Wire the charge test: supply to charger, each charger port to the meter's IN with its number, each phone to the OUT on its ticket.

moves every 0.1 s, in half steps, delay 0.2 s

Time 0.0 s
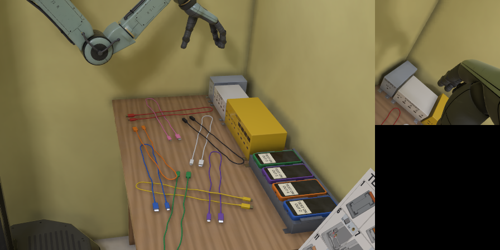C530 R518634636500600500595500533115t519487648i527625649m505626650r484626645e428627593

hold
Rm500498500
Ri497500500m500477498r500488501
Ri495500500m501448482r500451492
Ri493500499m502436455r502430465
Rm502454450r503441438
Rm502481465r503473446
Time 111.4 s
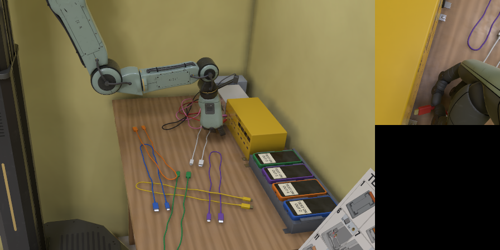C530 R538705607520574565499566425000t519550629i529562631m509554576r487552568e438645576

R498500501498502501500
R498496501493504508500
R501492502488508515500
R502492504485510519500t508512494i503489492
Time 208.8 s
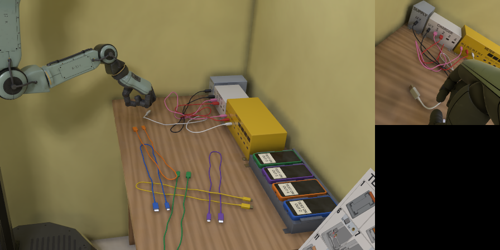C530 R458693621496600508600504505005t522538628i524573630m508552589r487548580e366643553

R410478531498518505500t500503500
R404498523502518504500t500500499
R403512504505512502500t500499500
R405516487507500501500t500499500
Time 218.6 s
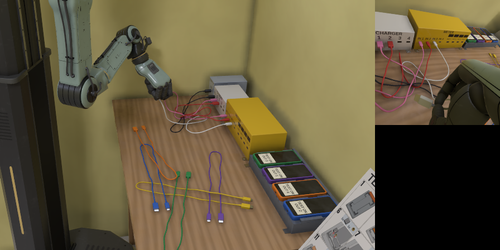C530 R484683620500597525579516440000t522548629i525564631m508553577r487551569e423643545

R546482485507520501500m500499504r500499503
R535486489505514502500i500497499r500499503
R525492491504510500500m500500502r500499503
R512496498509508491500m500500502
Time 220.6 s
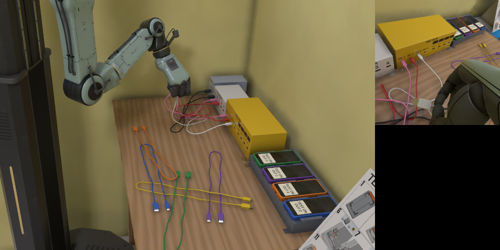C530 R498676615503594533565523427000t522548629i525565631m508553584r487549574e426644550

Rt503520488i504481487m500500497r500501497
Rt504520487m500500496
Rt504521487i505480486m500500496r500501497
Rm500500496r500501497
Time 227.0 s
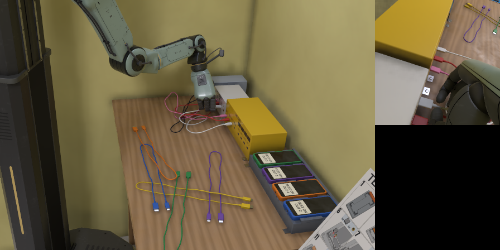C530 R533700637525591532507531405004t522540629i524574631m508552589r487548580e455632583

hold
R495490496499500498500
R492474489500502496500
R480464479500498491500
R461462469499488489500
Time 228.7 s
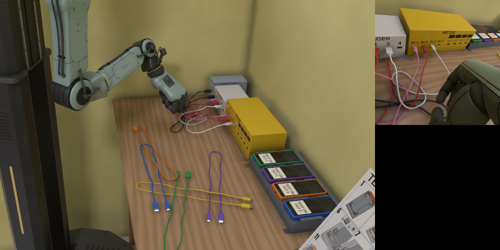C530 R493692612500596527585514449000t523543627i524570629m508552589r487549579e417643537

R432506461492446493500
R433508463494446492500
R437512463494448492500i500501500
R444514466495454491500
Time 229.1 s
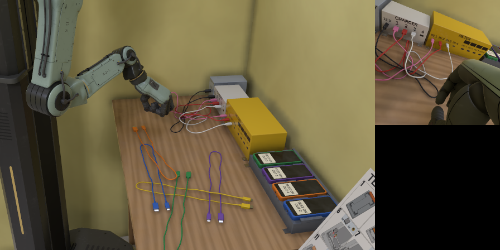C530 R475694602495599516600506494000t522542628i524571631m508552589r487548580e405635512

R452520473496462493500
R462526479498470496500
R475528486499480498500
R485526492499490498500
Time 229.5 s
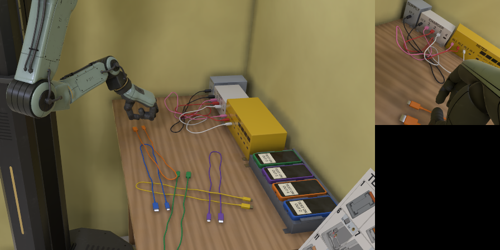C530 R465697595497599511597500524001t522541629i524571631m508552590r487548580e403629500

R492520497500496500500
R499510498500498500500
R500502500
hold
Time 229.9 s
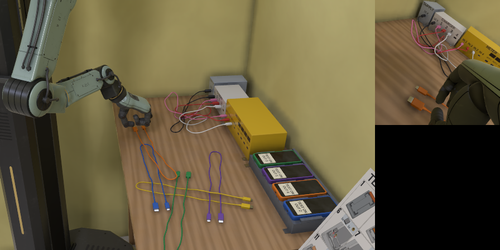C530 R461703593498600509594499534001t522541629i524571631m508552590r487548580e402626496

R500500500
R502506504
R503516510
R504524512
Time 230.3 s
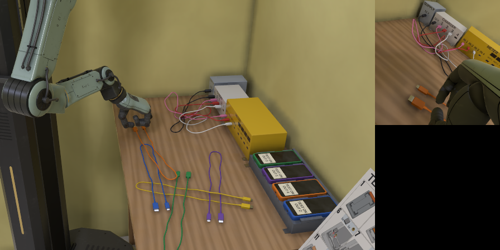C530 R461703593498600509594499535001t522541629i524571631m508552590r487548580e403626496

R503528510
R501528506
R500520504
R501510502
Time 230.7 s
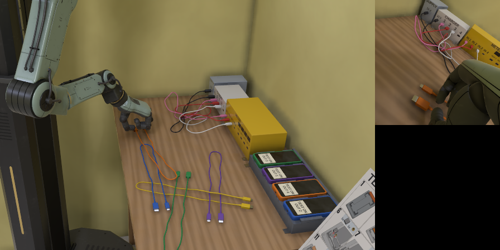C530 R461707595498600509594499535001t522541629i524571631m508552590r487548580e404628498

R500504500
hold
hold
Rt500504500i500496500
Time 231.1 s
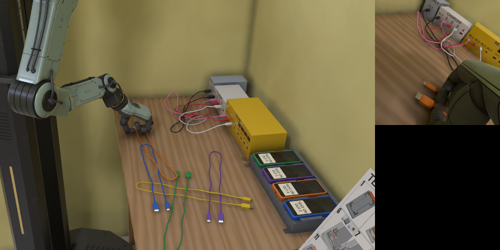C530 R461710596498600509594499535001t522541629i524571631m508552590r487548580e405629499

Rt500506500i500495500
Ri500495500
Rt500504500i500495500
Rt500504500i500496500
Rt500499499i500499499
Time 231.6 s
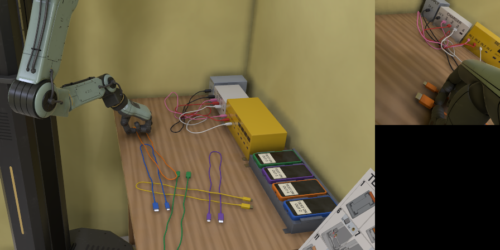C530 R461710596498600510594499535000t522547629i525566631m508552589r487548580e405629499

Rt501507495i501493495m500500498r500500498
Rt502514491i503486491m500500496r500500496
Rt503519488i504482488
Rm500500496r500500496
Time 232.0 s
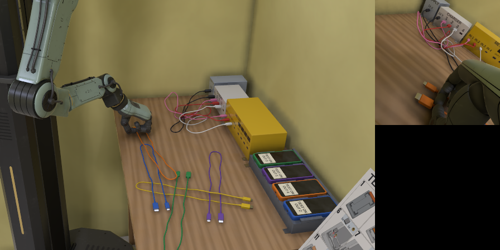C530 R461710596498600510594499535000t522547628i525565631m508552589r487548579e405629499

R500494500t503520488i504481487m500500496r500500497
R500486500m500500496r500500497
R500474500m500500496r500501497
R500462500
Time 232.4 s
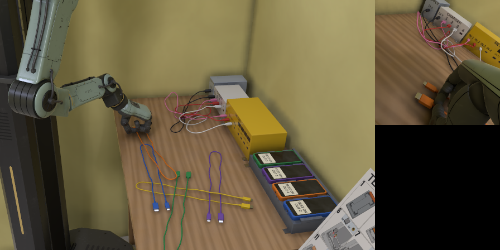C530 R461709596498600510594499535000t522548629i525564631m508552583r487549574e405629499

R500462500m500500496r500501497
R500472500
R500482500m500501497r500501497
hold
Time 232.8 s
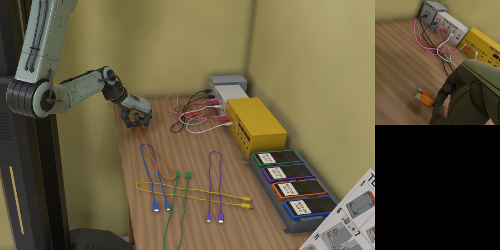C530 R461703596498600510594499535000t522548629i525565631m508552579r487550571e404628498

hold
Rm500501499r500501499
hold
R504494503500504500500
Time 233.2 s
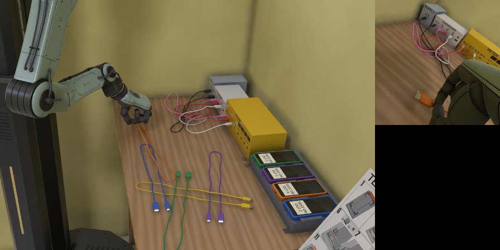C530 R461701596498600509594499535000t522548629i525565631m508553576r487551568e404627497

R511482508503510501500
R525476516503520501500
R536480526503532501500
R548484536505542502500
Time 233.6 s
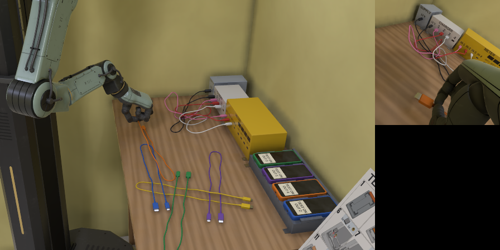C530 R464697598498599511596499526000t522548629i525565631m508554576r487551567e405629500

R558488542505550502500
R562490544505554502500
R563490546506554499500
R562490544505554497500
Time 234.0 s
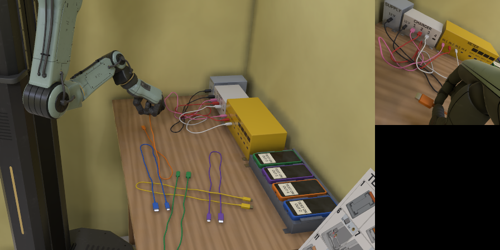C530 R474695605501599515600500495000t522548629i525565631m508554576r487551567e409635511

R563490546505556497500
R563490546505556497500
R561490547505556497500
R561490547505556497500
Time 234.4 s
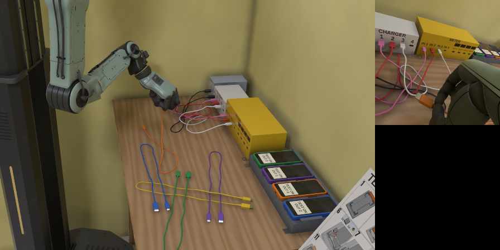C530 R489693615509598519589500455000t522548629i525565631m508554576r487551567e418642533

R563490546504554495500
R563490546504554495500
R563490546504554495500
R564496541503552494500
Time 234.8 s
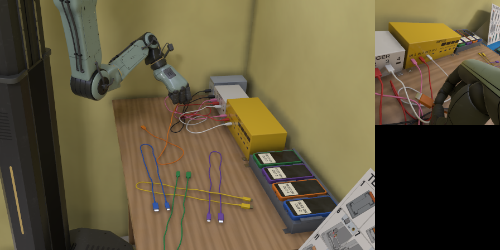C530 R505690626521596516558501418000t522548629i525565631m508554576r487551567e432642563

R565508529503550494500
R561522509503540496500
R551540480501522497500
R541548467
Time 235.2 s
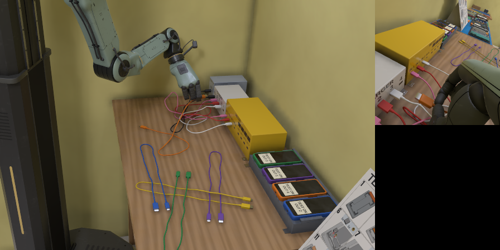C530 R518691633529595510527502404000t522548629i525565631m508554576r487551567e443637580

R536542474
R534532487
R528522497500500500500
R519512501
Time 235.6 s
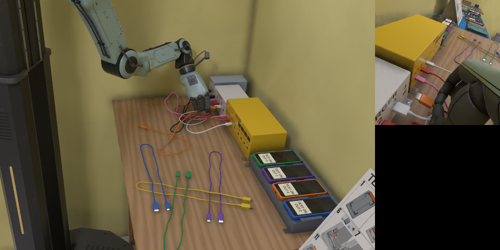C530 R528701627530595508521502402000t522548629i525565631m508554576r487551567e449634583

hold
R502500499
hold
R500500500
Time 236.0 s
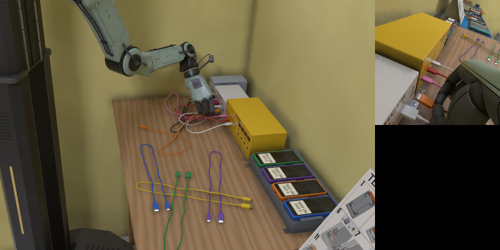C530 R531703627530595508521502402000t522548629i525565631m508554576r487551567e452633584

hold
R503496501500500509500
R504492500500500521500
R504490500497500524500
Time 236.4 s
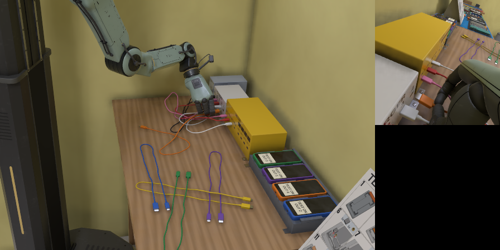C530 R531703627528596508521502402000t522548629i525565631m508554576r487551567e453633585

R503492501498500522500
R504496500499500512500
R504498500
R503500501
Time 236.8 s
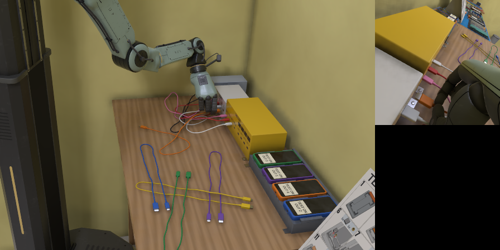C530 R531701627514599507521504402000t522548629i525565631m508554576r487551567e458630588

R505500502
R508500503
R508500503
R505500502
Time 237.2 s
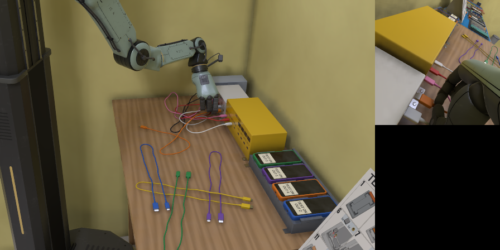C530 R533701627514599507521504402000t522548629i525564631m508554576r487551567e459629588

hold
hold
R508494503497498506500
R512492505495496512500
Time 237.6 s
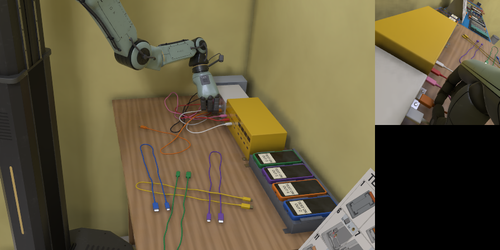C530 R533701628514599507521504402000t522548629i525564631m508554576r487551567e459629589

R516492505500496509500
R521492505506498503500
R526492507512500501500
R529494507512500501500
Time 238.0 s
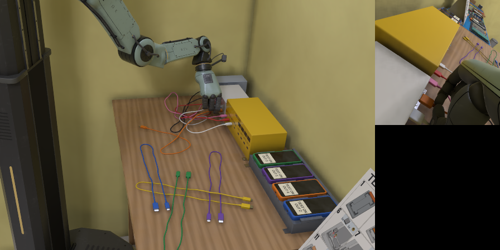C530 R534701628507600506523504403000t521548629i525564631m508554576r487551567e462626591

hold
hold
R509498509
R500500504
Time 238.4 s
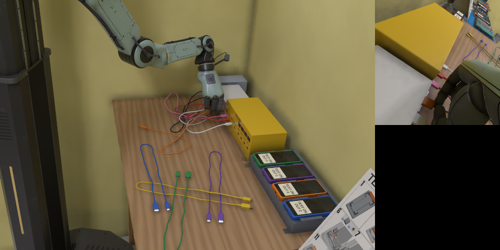C530 R535700628506599511522510403000t519548629i525564631m508554576r487551567e463627589

R498500505
hold
hold
R501498502t506520487i504480487
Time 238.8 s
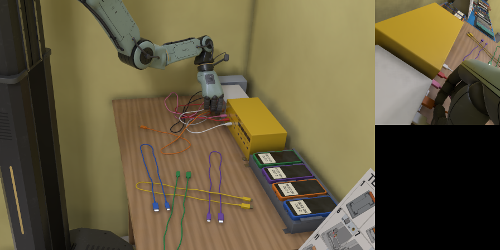C530 R535700628506599512522510403000t520548629i525564631m508554576r487551567e462628588

Rt505514491i503487491m500499503r500499503
Rt503502497i500499497m500498509r500499506
Rt502493500i499508499m500499507r500497511
Rt502491500i499509500m500500510
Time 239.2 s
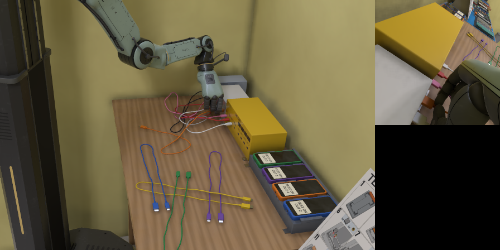C530 R535700628506599512522510403000t520548629i525564631m508553577r487551569e462628588

Rt501491501i499509501m500500506r500499506
Rt500496500i499504501m500499504
Rt500499500i499500500m500500502
Rt500501500i500499500
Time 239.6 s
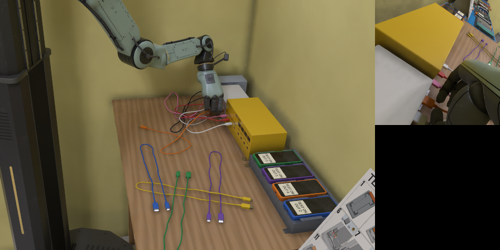C530 R535700628506599512523510403005t522539629i524574631m508552588r487548579e462628588

hold
R497498499i500499500
R494484497503500496500
R489468492503498492500
R481458485502492490500
R476458476502484487500
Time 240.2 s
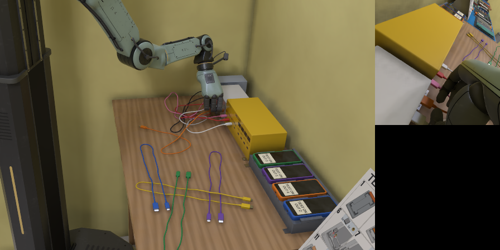C530 R535699628507599513523511403004t522540629i524573631m508552590r487548580e461629587

R483468468502466490500
R494480463499450494500
R502488461498442496500
R506490461499440498500i500499500
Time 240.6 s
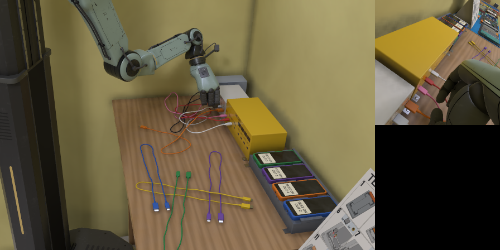C530 R531690622513598516542510410003t522540629i524573631m508552590r487548580e447638573

R505492459499442498500i500499499
R504492460500442496500t501504498i501495498m500500498r500500498
R503492462500442496500t500502500i500499500m499500500r499500500
R505490463500444496500t500503499i500497499m500500499r500500499
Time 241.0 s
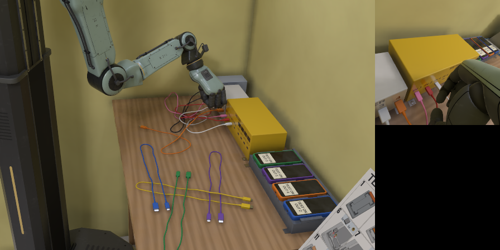C530 R531688615506598519574509433003t522540629i524572631m508552590r487548580e440641563

R506492465501446497500t500499501i500501501m500500501r500500501
R505494466501446497500
R505492466500448496500
R504492469500450496500
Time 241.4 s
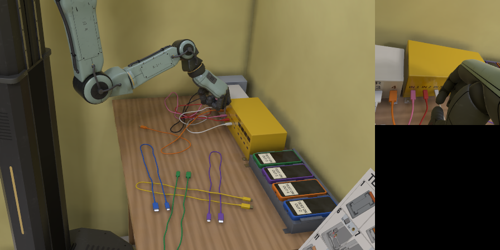C530 R532686606498598521597507476000t523542628i524570630m508552589r486548579e429643551

R505492470501452497500
R504494473499458498500
R503496476499462498500
R503496480500468500500
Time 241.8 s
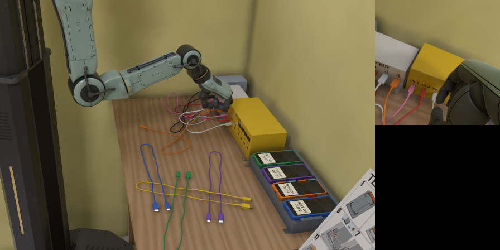C530 R533684600494598520599504510001t523542629i524571631m508552589r486548580e428643550

R503496485500474500500
R502496487502482499500
R500498491500488500500
hold
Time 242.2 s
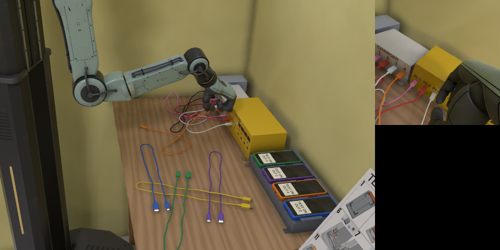C530 R533683595490598518593503536001t523542629i524571631m508552589r486548580e430643550

hold
hold
hold
hold
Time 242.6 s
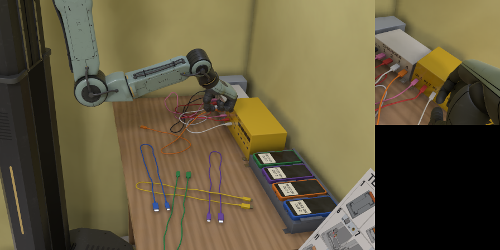C530 R533683594489598517592503540001t523542629i524571631m508552589r486548580e431643550

B500500506
B500500519
R499500503 B500500533
B500500543
B500500550
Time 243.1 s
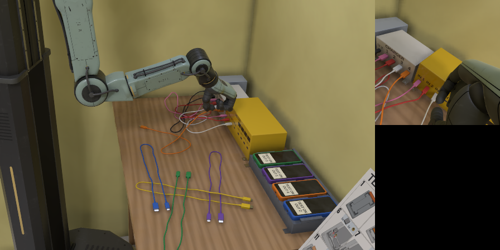C530 R532683597489598517591503542001t523542629i524571631m508552589r486548580e431643550

B500500554
R500500500 B500500555
B500500551
B500500542
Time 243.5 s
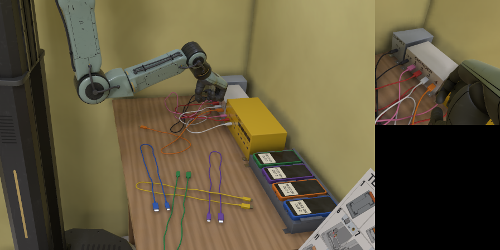C530 R524683616486598515584503555001t523542629i524571631m508552589r486548580e431643554

B500500531
B500500518
R501500497 B497500506
B488500500
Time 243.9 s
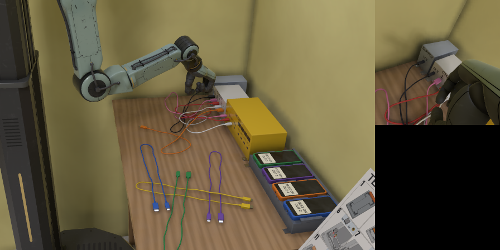C530 R513683632484598513575503566001t523542629i524571631m508552589r486548580e430643558

B475500499
R495496498502500499500 B466500499
B466500499
B476500499
